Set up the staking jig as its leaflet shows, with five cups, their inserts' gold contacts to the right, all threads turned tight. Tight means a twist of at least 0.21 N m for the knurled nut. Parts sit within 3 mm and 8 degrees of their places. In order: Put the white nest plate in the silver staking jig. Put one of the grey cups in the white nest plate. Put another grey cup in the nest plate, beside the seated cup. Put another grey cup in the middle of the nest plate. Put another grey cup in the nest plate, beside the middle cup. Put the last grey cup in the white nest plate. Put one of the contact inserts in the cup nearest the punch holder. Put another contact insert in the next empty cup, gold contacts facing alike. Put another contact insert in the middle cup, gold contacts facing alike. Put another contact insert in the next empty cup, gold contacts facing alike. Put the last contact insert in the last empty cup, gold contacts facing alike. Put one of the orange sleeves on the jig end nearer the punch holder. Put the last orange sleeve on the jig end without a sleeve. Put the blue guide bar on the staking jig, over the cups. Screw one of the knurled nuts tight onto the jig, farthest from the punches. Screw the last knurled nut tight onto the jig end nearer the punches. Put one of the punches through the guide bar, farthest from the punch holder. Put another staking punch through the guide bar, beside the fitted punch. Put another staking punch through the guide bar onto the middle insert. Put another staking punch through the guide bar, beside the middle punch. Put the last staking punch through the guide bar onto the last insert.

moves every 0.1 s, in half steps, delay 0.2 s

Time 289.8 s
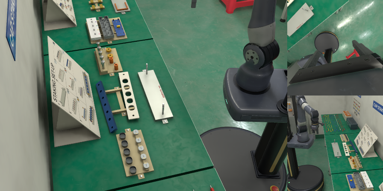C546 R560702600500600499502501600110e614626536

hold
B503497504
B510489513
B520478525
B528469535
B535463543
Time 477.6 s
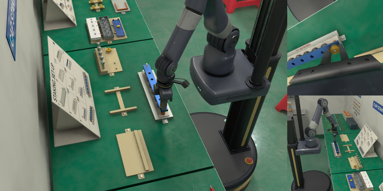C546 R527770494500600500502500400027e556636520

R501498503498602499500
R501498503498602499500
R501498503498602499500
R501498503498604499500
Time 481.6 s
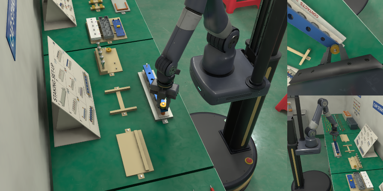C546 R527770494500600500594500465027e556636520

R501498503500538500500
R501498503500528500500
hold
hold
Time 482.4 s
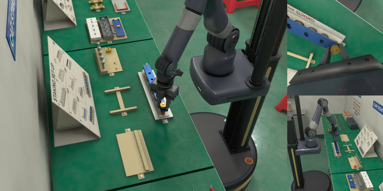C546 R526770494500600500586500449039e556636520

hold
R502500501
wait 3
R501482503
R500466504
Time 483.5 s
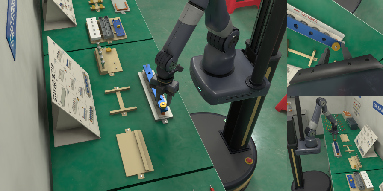C546 R526763496500600500587500451042e561632525

R451498583500460500500
R448500590502450501500
R443500595502442501500
R443500597502436501500
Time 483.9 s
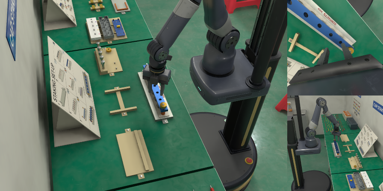C546 R516762512500600500598500478042e557632533

R445500596502432501500
R443500595502428501500
R443498597502426501500
R443498595502424501500
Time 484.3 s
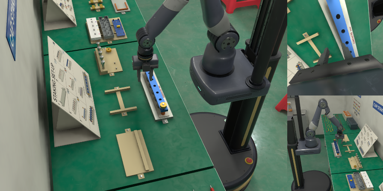C546 R503762533500600499596500529042e550633542

R444500593502422501500
R443500595502420501500
R443500597502420501500
R443500595504420502500
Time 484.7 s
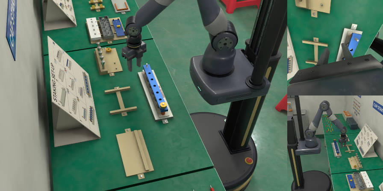C546 R490762554500600499563501577042e543637552

R443500595504420502500
R443498595502424501500
R444498593502430501500
R446500594502432501500
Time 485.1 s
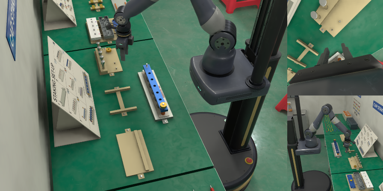C546 R477762575500600499508501600042e536643562

R446500594503436499500
R444500593502442501500
R447498588502450501500
R453502580502460501500
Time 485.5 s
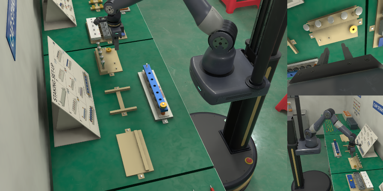C546 R465763596500600499461501592042e529652573

R467526558502472501500
R479550537502484501500
R490558517500494500500
R498550505500498500500
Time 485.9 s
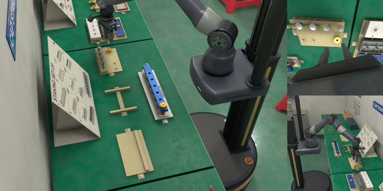C546 R457769609500600500441501581042e522663580

R500532500
R500512500
hold
R503500499
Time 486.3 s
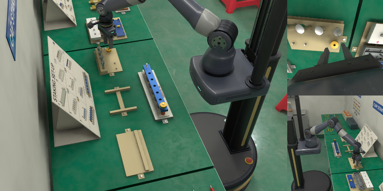C546 R456776610501600499440501580042e519668582

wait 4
R503498499
R503498497
hold
hold
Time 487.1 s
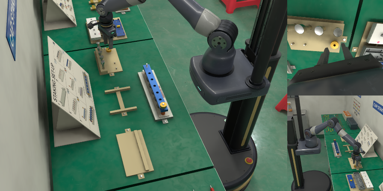C546 R456776610501600500440501580042e519668582

hold
R501504498
R501512498501500503500
R501522498
R502526496
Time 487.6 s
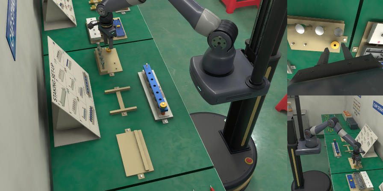C546 R456777609500600500440500580042e519668582

R501524498500498500500
R502518501
R502510501
hold
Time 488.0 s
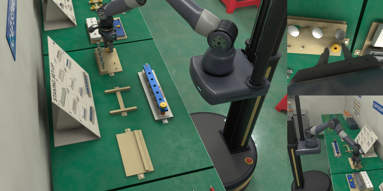C546 R456783609500600500439500580042e517671582

R501500498
R503500499500500500460
R503498499500500500460
R502498501500500500461
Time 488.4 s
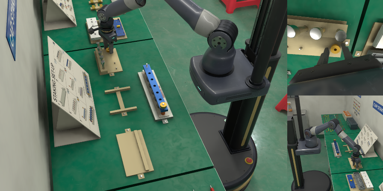C546 R456784609500600500439500580042e517672582

hold
hold
hold
hold
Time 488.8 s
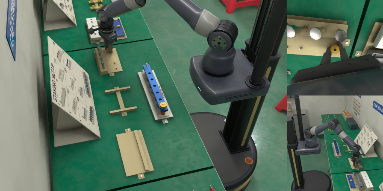C546 R456784609500600500439500579027e517672582

hold
R503482499
R503464499
R508438493
R516422483
R529420469500490500500
R542436456500478500500
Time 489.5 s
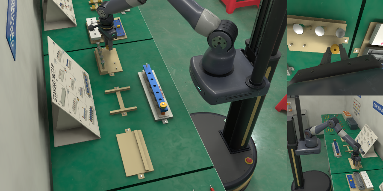C546 R457774608500600500439500580027e522663580

R553458443500466500500
R565476431501454498500
R569490426501448498500
R570496424500444500500
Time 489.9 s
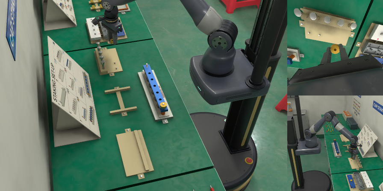C546 R467762597499600500425499566027e531649572

R569498426500442500500
R569500426501442498500
R569500426501444498500
R569500426498444499500
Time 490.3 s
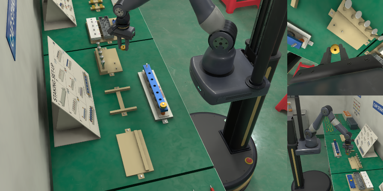C546 R482761581499600501404499527027e540640563

R569500426498446499500
R565502429500452500500
R554504443500468500500
R538504460500484500500
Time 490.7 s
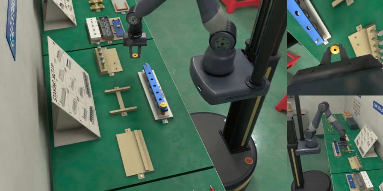C546 R499762562499600501402499481027e549634555

R522502477
R509500491
R503500499
hold
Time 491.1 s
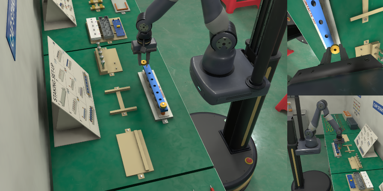C546 R505762557499600501403499474027e552632553

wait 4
R499500502
hold
hold
hold
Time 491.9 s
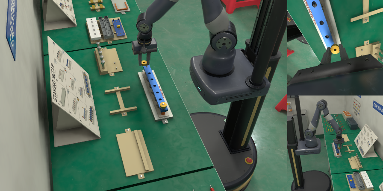C546 R505763557499600501403499474027e551633553

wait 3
R508500510
R518502519
R519504522
R514504517500498500500
R508508510
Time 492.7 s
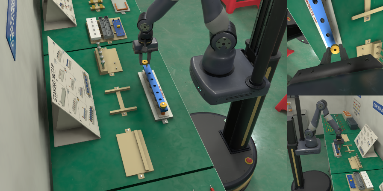C546 R507763559499600500403499474027e552632554

R505512504
R502514501
R500514500
R500514500
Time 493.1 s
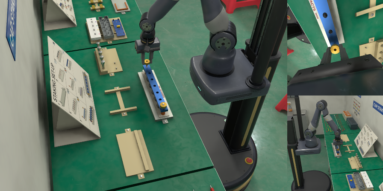C546 R508765561499600500404499473027e551633555

R500512500
R500508500
hold
hold
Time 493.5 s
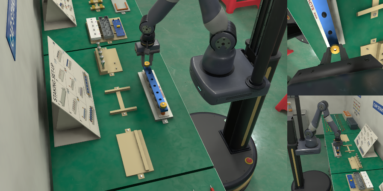C546 R508768561499600500404500473027e548634555

R500500500500546500500
R500500500500590500500
R500500500497602501500
R500500500497604501500
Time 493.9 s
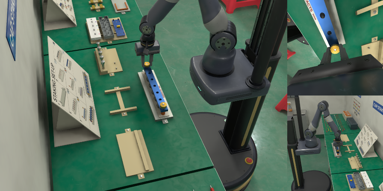C546 R508768561500600501400500497027e548634555

R500500500499604502500
R500500500499604502500
R500500500497606501500
R500500500498606504500
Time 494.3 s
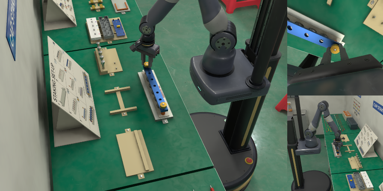C546 R508768561500600501428500569027e548635555

R500500500498604504500
R500500500497604501500
R500500500497604501500
R500500500497604501500
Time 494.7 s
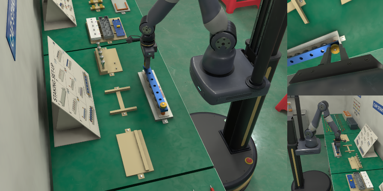C546 R508768561500600501510499599027e548635555

R500500500497606501500
R500500500497606501500
R500500500498604504500
R500500500498606504500
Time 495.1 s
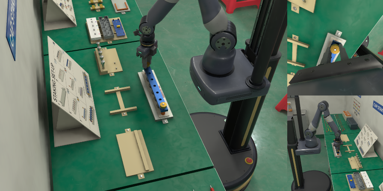C546 R508768561500600501572499569027e548635555

R500500500497606503500
R500500500497604503500
R500500500499602502500
R500500500499604502500
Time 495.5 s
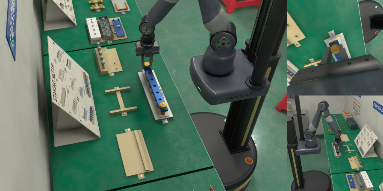C546 R508769561500600500600500496027e548635556

R500500500499604502500
R500500500499606502500
R500500500499606502500
R500500500498598504500
